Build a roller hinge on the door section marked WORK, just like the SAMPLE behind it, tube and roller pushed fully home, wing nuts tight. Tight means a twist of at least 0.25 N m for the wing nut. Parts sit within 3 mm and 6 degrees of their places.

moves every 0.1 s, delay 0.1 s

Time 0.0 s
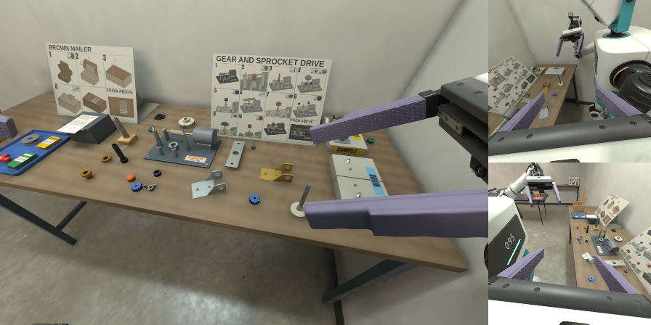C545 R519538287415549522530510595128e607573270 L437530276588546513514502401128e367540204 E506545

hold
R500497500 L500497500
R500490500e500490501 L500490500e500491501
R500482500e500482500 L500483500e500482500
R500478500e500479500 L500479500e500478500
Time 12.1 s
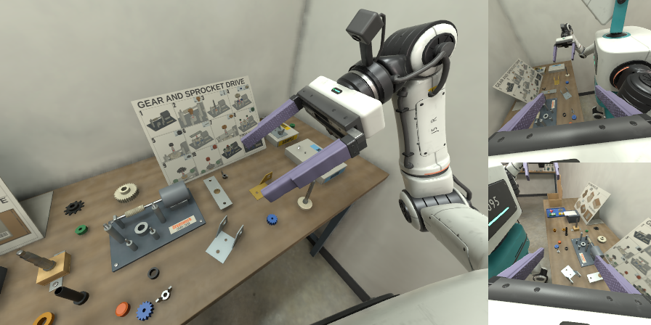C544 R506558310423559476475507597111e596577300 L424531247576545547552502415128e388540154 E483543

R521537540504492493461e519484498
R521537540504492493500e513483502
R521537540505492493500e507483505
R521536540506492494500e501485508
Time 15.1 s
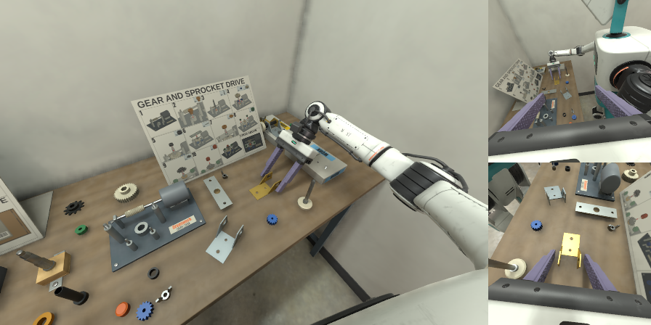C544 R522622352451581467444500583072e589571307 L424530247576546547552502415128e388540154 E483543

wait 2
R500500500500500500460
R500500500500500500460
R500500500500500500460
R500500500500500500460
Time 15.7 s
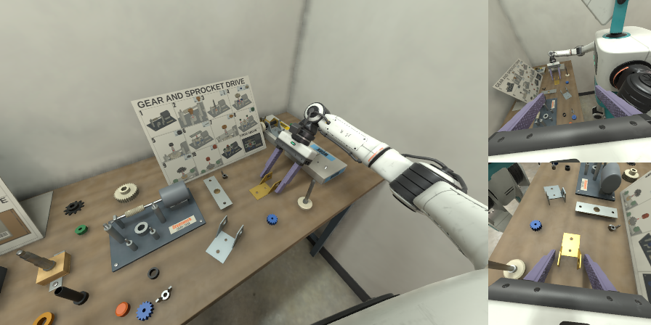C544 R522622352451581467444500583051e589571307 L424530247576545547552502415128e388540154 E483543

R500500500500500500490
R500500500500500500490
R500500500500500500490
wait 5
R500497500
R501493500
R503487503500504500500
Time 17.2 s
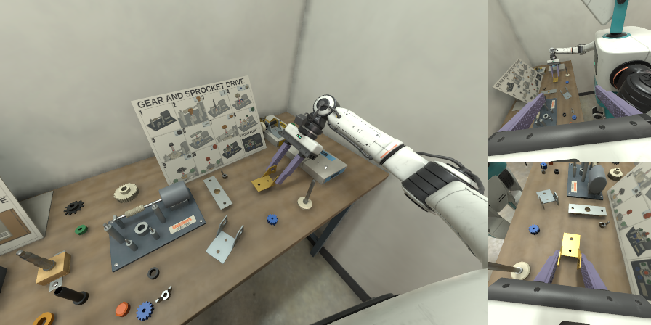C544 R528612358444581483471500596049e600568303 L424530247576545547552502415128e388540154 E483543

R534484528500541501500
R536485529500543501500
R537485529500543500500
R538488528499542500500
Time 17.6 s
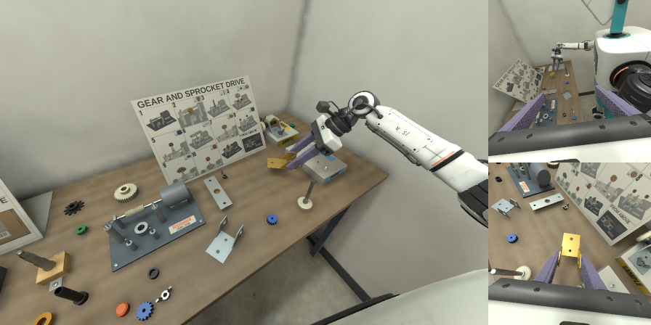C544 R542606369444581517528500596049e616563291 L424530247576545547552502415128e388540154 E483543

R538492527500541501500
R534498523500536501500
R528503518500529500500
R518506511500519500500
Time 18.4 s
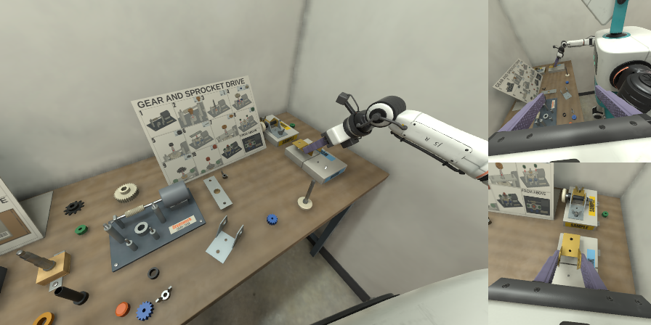C544 R562606383468581550584500554049e622558285 L424530247576546547552502415128e388540154 E483543

hold
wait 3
R500501500
R501502500
R501503501
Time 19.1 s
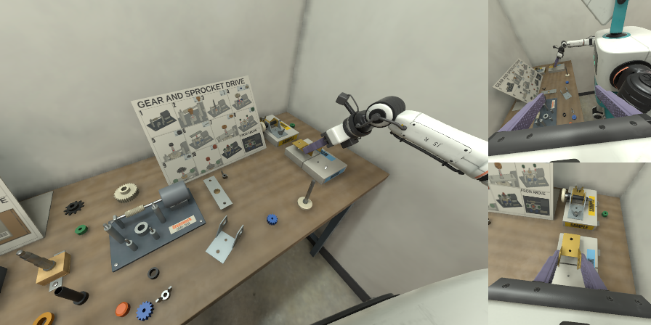C544 R562607383468581550584500554049e622558285 L424530247576546547552502415128e388540154 E483543

R502504501
R502504501
R501504501
R501505501
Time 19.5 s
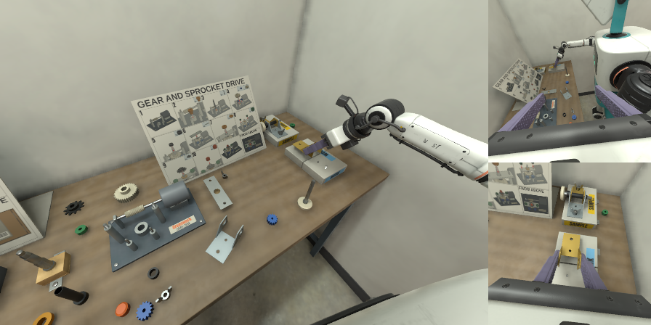C544 R562608383468581550584500553049e622559285 L424530247576546547552502415128e388540154 E483543

R501505501
R500505501
R500505500
R500505500
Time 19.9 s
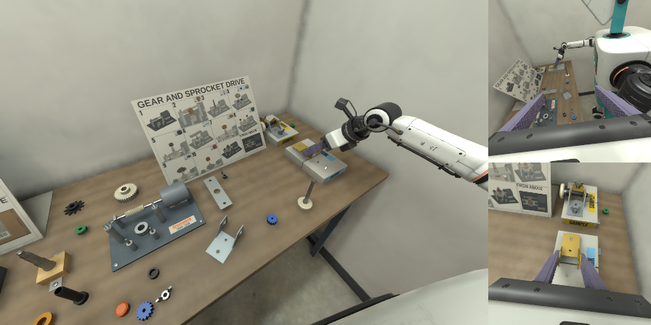C544 R563611384468581550584500554049e621559285 L424530247576546547552502415128e388540154 E483543

R500505500
R500506500
R500504500
R500502500
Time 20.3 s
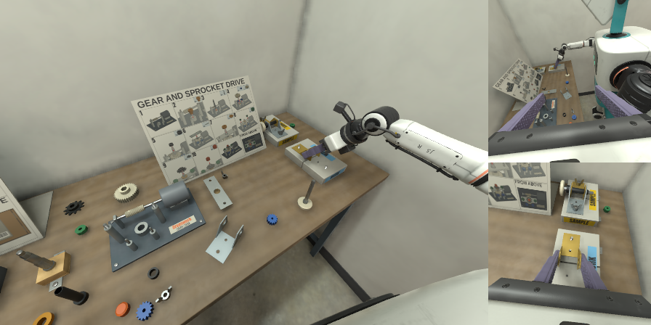C544 R563613384468581550585500553049e621560285 L424530247576546547552502415128e388540154 E483543

hold
hold
R500502499500500500523
hold
hold
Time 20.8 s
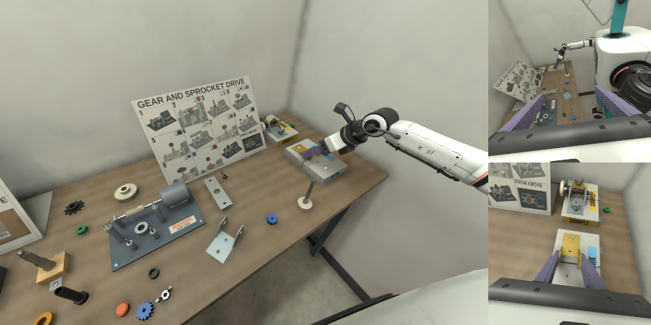C544 R563613384468580550585500553050e622560285 L424530247576545547552502415128e388540154 E483543

hold
hold
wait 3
R500497500
R500492500
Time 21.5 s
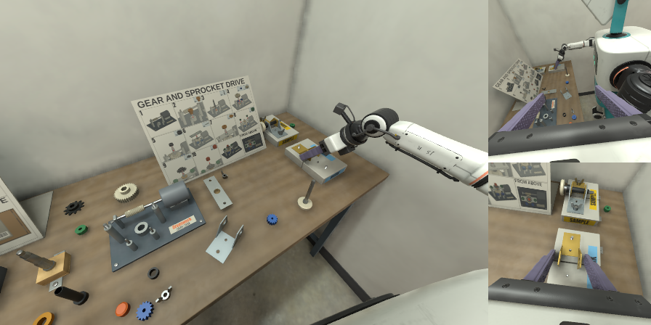C544 R563614384468581550585500553072e621560285 L424530247576546547552502415128e388540154 E483543

R500485500
R499478499500501500500
R493474493499503499500
R485473486499506499500
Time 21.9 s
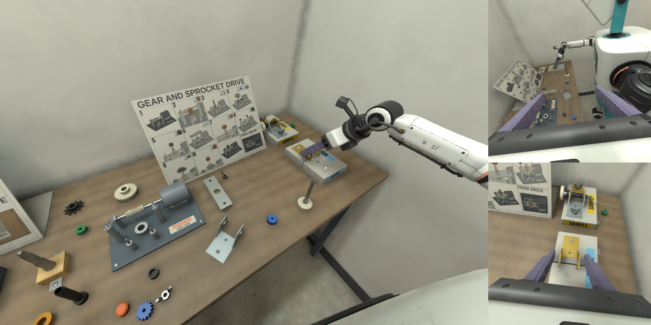C544 R562606383469581550585500552072e622558285 L424530247576546547552502415128e388540154 E483543

R476479476498510499500
R468487468497514499508
R462495462497516499500
R460498459497517499500
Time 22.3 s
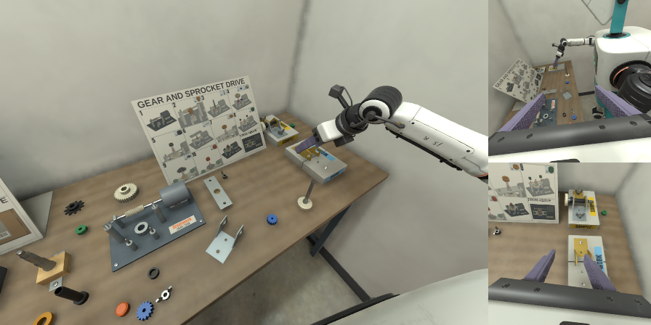C544 R550598371479583552593500537072e619559289 L424530247576546547552502415128e388540154 E483543

R459499458496517499500
R459500458496517500500
R458500458496518500500e452512534
R458500457496518500500e448497537
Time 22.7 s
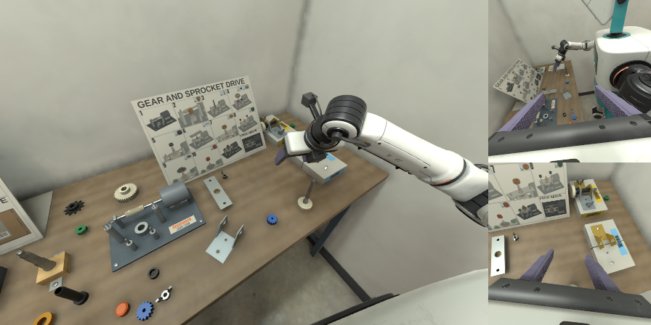C544 R532597352494585552599501511080e601568302 L424530247576546547552502415128e388540154 E483543

R458500457496517500500e445485537
R457500456495517500500e443467537
R457500456495517500500e439454533
R459500456496518500500e436455524
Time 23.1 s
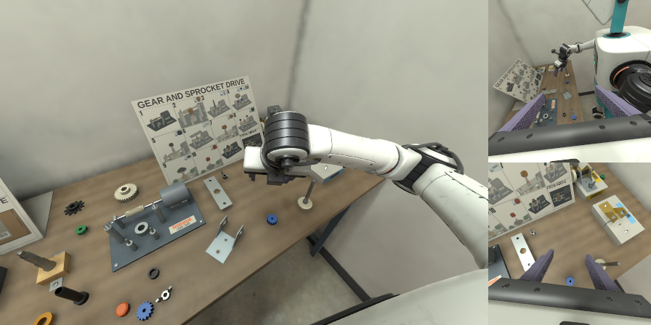C544 R513597333507588547599500484080e575555318 L424531247576546547552502415128e388540154 E483543

R460504456495518501500e436466513
R460508458495517502500e438472504
R464513462496514502500e448476499
R470514468497512502500e456478495
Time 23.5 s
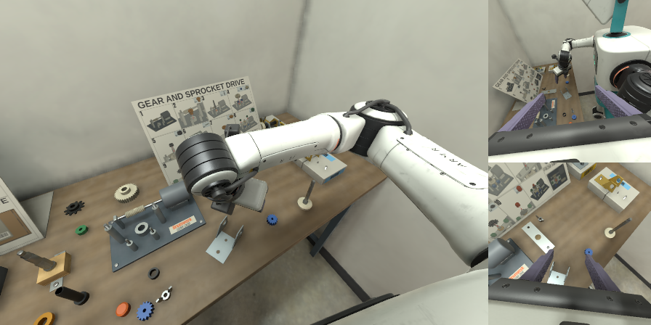C544 R496599314518590540591500459080e548541320 L424530247576546547552502415128e388540154 E483543

R479512478497509502500e470482494
R487509487498505501500e483488496
R494505494498502501500e493495498
Re501497500
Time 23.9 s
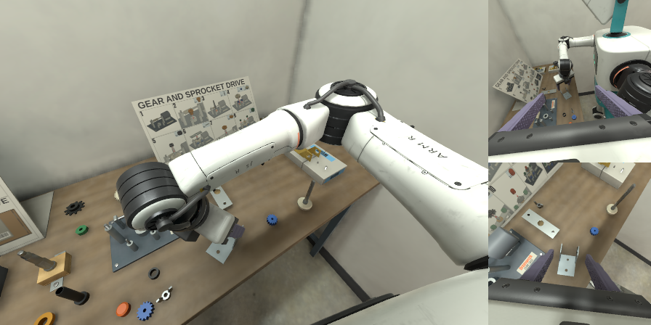C544 R488605305522591536586500448080e538536318 L424531247576545547552502415128e388540154 E483543

hold
hold
hold
hold
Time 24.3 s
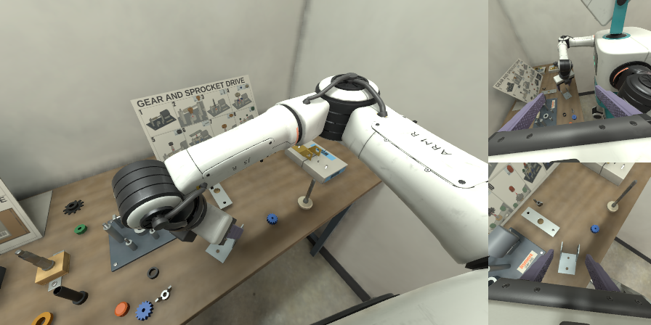C544 R487603305521591535586500448080e538534318 L424530247576546547552502415128e388540154 E483543

hold
R501504501
R502509503e503496501
R504516506e504493501
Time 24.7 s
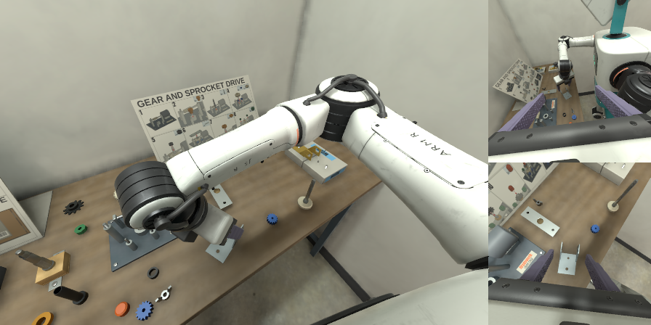C544 R488606306521591534586499449080e539534318 L424530247576545547552502415128e388540154 E483543

R506521509
R507525510
R507526509
R505522508
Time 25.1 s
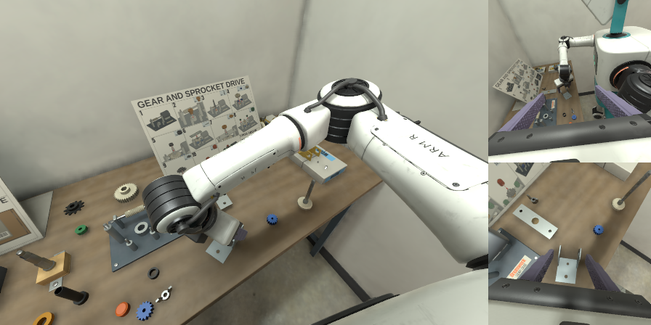C544 R491617310521591534586499448080e542538319 L424530247576546547552502415128e388540154 E483543

R504518507
R503512504
R501506502
hold
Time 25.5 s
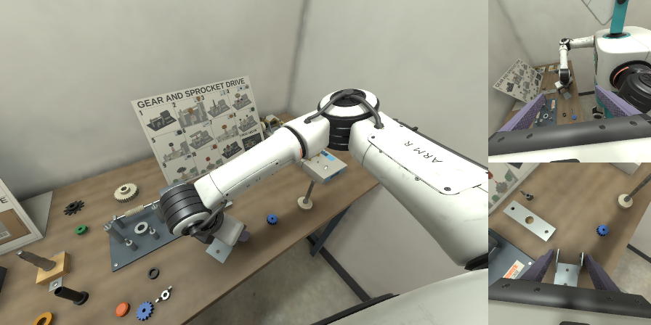C544 R492622312521591535586500448080e543540320 L424530247576546547552502415128e388540154 E483543

hold
hold
R500500500501500500460
R500500500501500500460
R500500500500500500460
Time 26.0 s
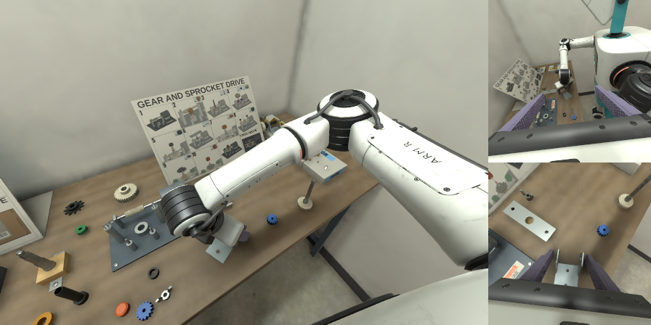C544 R492622312521591535586500448066e543540320 L424530247576545547552502415128e388540154 E483543

R500500500500500500460
R500499500500500500490
R500500500500500500490
R500500500500500500490
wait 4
R500496500
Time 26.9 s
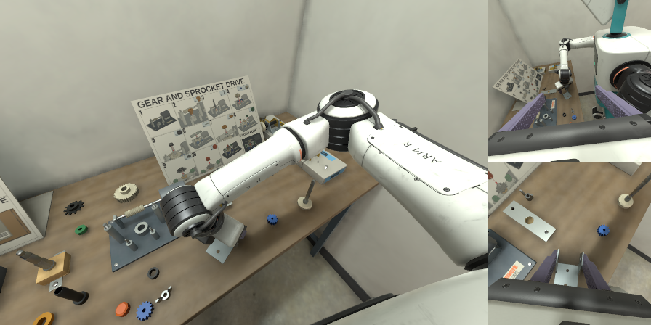C544 R492622312521591535586500448058e543540320 L424530247576546547552502415128e388540154 E483543

R500491500
R501481501
R503471502500499500500
R507461507499497500500
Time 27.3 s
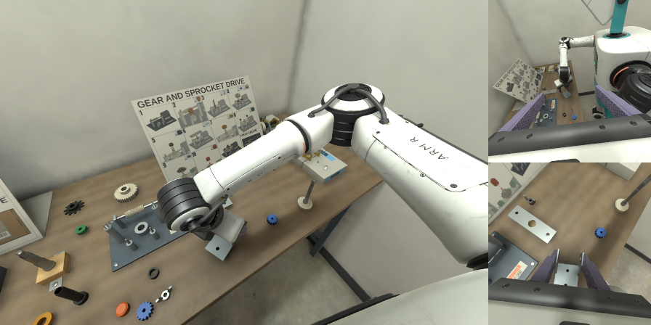C544 R493614313521591535586500449058e545536320 L424530247576545547552502415128e388540154 E483543

R512456512499495500500
R521460520500491500500
R529468528500487500500e548478498
R535477535500485500500e561485495
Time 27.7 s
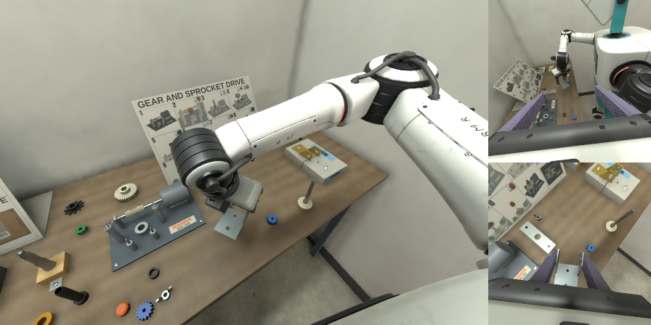C544 R502597321515592537592500462058e562525320 L424530247576545547552502415128e388540154 E483543

R540484539500483500500e567494489
R542487540500482499500e567498483
R541487540501482499500e563502478
R541487540501482500500e557504473
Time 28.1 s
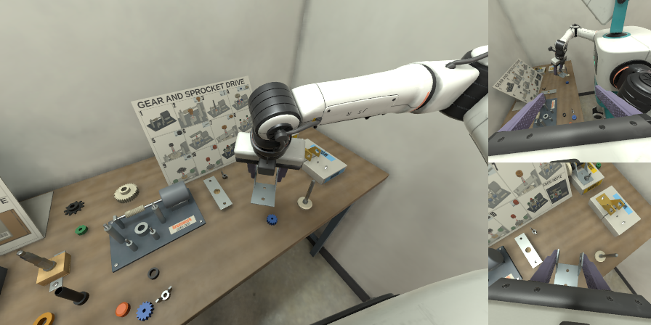C544 R522590341503591540600500492058e591525313 L424531247576545547552502415128e388540154 E483543

R542487540500482500500
R542491540500481500500
R541495540500481500500
R541504539501482499500
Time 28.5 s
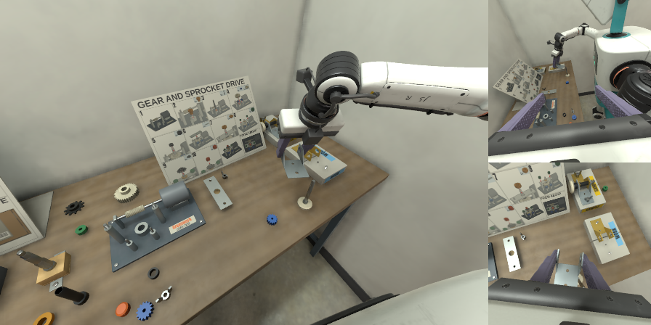C544 R538587357492592539599501517058e612529300 L424530247576545547552502415128e388540154 E483543

R540512537501482499500
R539519536500482500500
R538524535500483500500
R533525530501486499500
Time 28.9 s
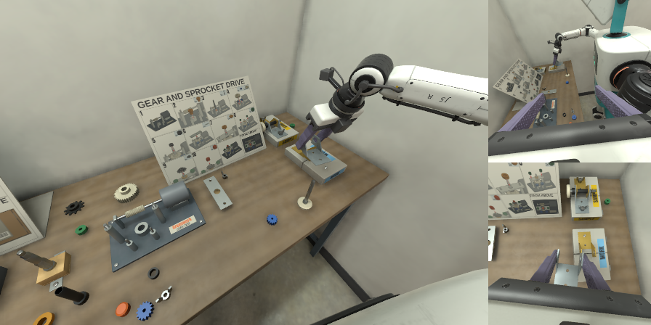C544 R558596376481592536589501545058e618534294 L424531247576545547552502415128e388540154 E483543

R525522524501489499500e499503501
R516516515501492499500
R508509508501496500500
R503505502
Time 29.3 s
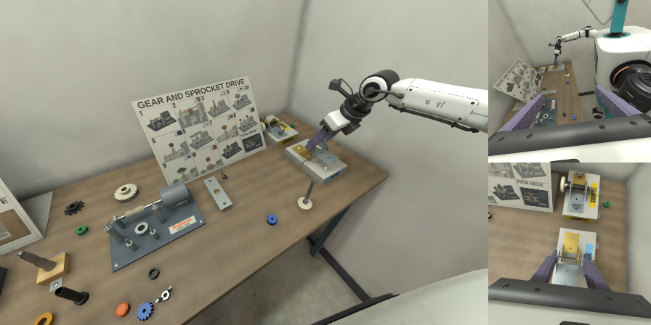C544 R564602381478591535585500553058e618536294 L424531247576545547552502415128e388540154 E483543

hold
hold
hold
hold
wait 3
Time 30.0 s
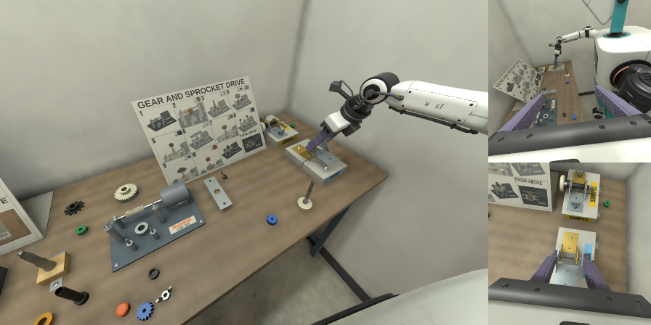C544 R564603381478591535585500553058e618536294 L424531247576546547552502415128e388540154 E483543

hold
R500501500499499500500
R500502500
R500503500
R500504500
R500505500
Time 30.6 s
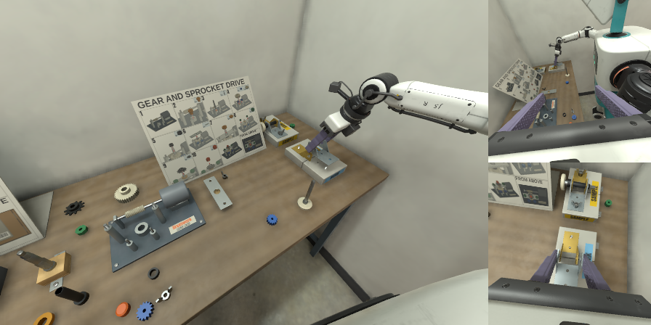C544 R564604382478591534584500554058e618536295 L424531247576546547552502415128e388540154 E483543

R500505500
R500505500
R500505500
R500505500
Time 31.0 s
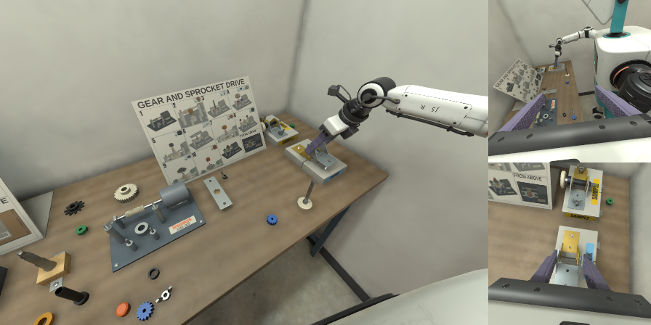C544 R564606382478591534584500554058e618537295 L424531247576546547552502415128e388540154 E483543

R500505500
R500505500
R500505500
R500505500
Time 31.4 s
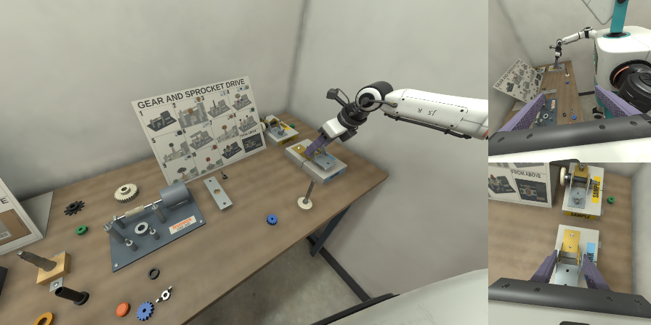C544 R564609382478591534584500554058e618537295 L424531247576546547552502415128e388540154 E483543

R500505500
R500505500
R500505500
R500505500
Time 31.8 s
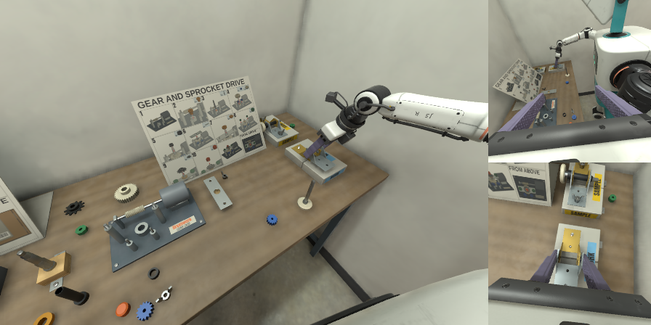C544 R564611382478591534584500554058e617538295 L424531247576546547552502415128e388540154 E483543

R500505500500500499500
R500504500
R500504500
R500504500
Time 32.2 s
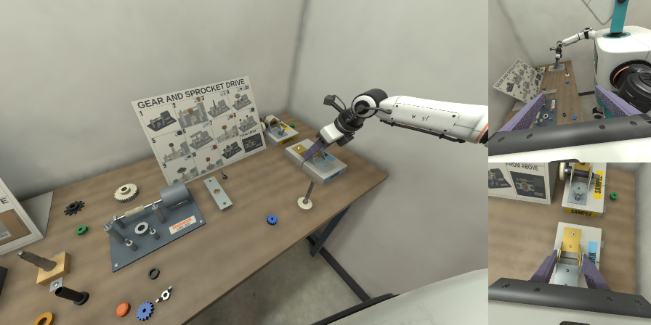C544 R564613382479592534584500554058e617538296 L424531247576546547552502415128e388540154 E483543

R500503500
hold
hold
R500502500500500500522
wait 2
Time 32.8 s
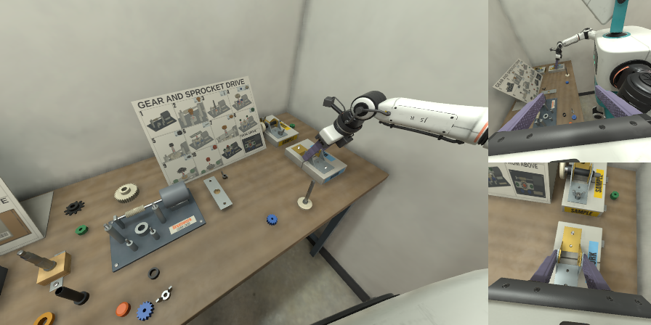C544 R564614382478591534584500554058e617539296 L424531247576545547552502415128e388540154 E483543

hold
R500500500
hold
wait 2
R500497500
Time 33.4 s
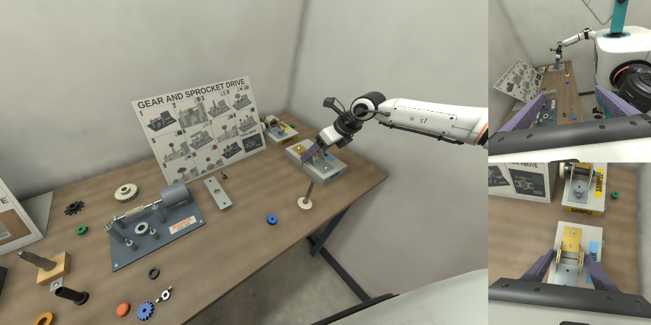C544 R564614382479592534584500554080e617539296 L424531247576546547552502415128e388540154 E483543

R500492500
R499485499500498500500
R497480499499494500500
R491477496498485499500
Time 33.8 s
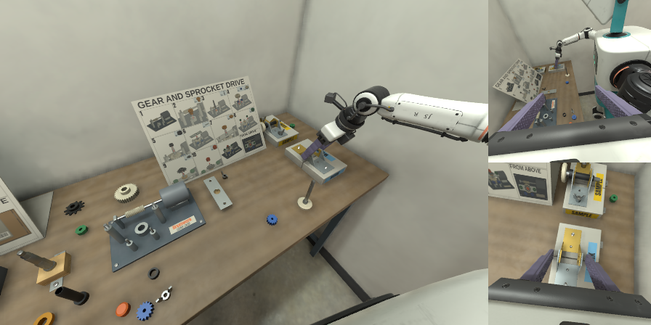C544 R563607381476592532580500560080e617537296 L424531247576545547552502415128e388540154 E483543

R484477493497475497460
R478479491497465496460
R474483488496456495460e477492521
R473487487497452494500e471491525
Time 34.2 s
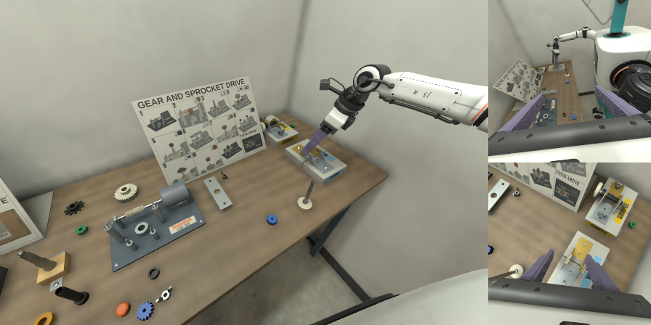C544 R553598377470595511534500594080e611534302 L424530247576546547552502415128e388540154 E483543

R473489487498451493500
R474491487500450493500
R475491488501450493460
R477492489502451493468
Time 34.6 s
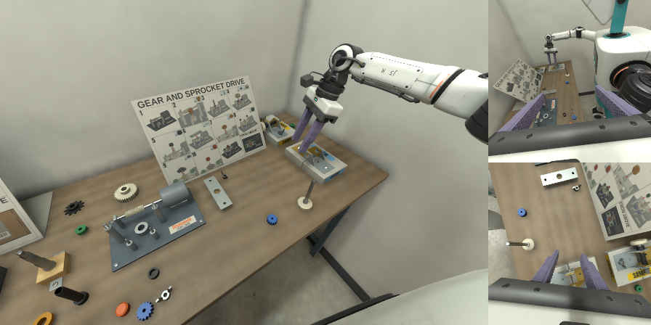C544 R543594371478597493467500594040e596532312 L424530247576546547552502415128e388540154 E483543

R476492490504451494500
R476492491505450495500
R476492492506450496500e477490508
R475492493506451497500
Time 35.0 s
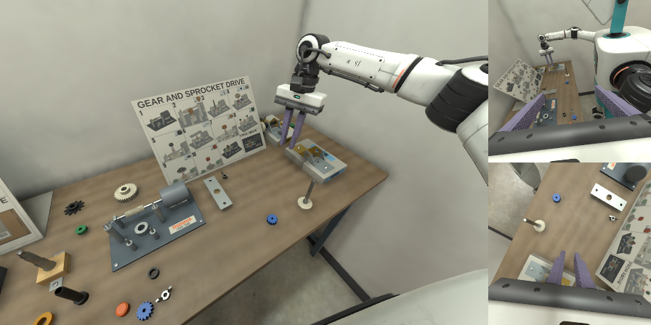C544 R530590367496599491407499536022e584529317 L424531247576546547552502415128e388540154 E483543

R475491493506452498500
R477492494506456499500
R480493496505463501500
R486495497504474501500
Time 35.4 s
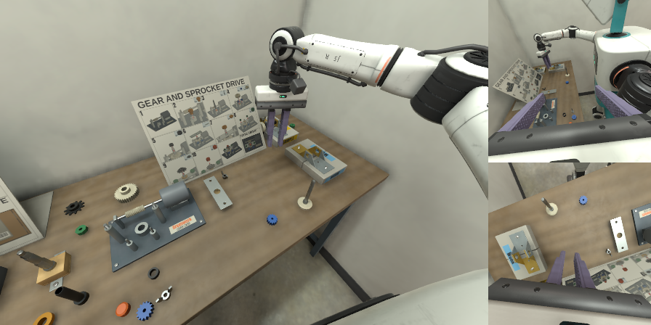C544 R522587365501600497402500479022e579526318 L424531247576546547552502415128e388540154 E483543

R492498498502484501500
R496499499501492500500
R499500500500498500500
hold
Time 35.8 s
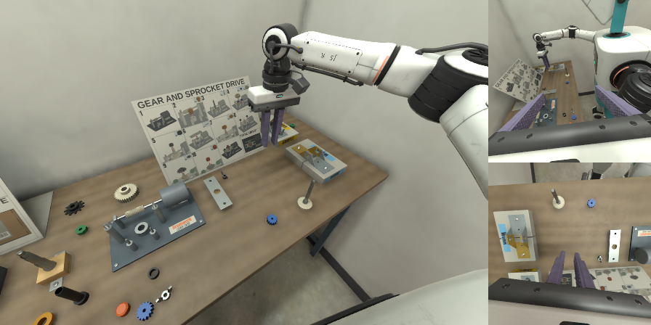C544 R519587364500600500407500464022e578526318 L424531247576546547552502415128e388540154 E483543

hold
B500500501
B500500511
B500500527
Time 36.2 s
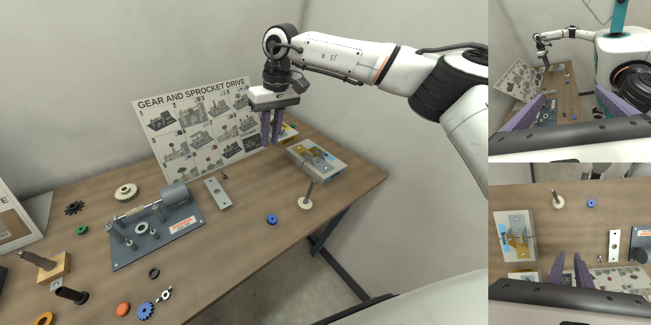C544 R519587364500600500406500465022e578526318 L424531247576546547552502415128e388540154 E483543

R498500499 L499500499 B500500544
B500500555
B500500558
B500500553
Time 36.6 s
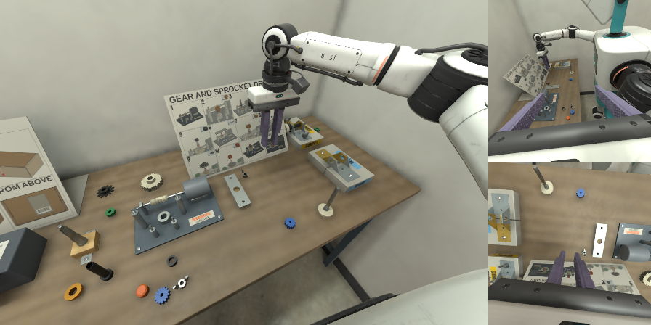C544 R519587364500600499406500465022e578526318 L424531247576545547552502415128e388540154 E483543

R500500501 B500500542
B500500525
R501500500
R502500500 L501500501
